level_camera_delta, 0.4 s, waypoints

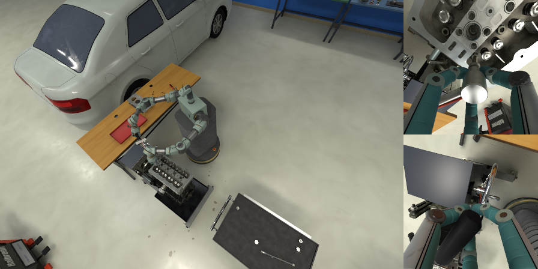R -847 1559 903, -17 96 -20, 77 26 59, 4, tips 0 -10 147, 9 5 146, -10 3 147. L -601 1536 578, -11 99 -10, 60 -1 -80, 14, tips 0 24 145, 12 -4 146, -9 -3 145. Base. Camera 2515, -7 87 49, 100 9 0

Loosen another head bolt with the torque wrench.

R515475513499505499496t500507497i500500500m500495499 L503475504499505500512t499465479i473523475m530524468 B500500500
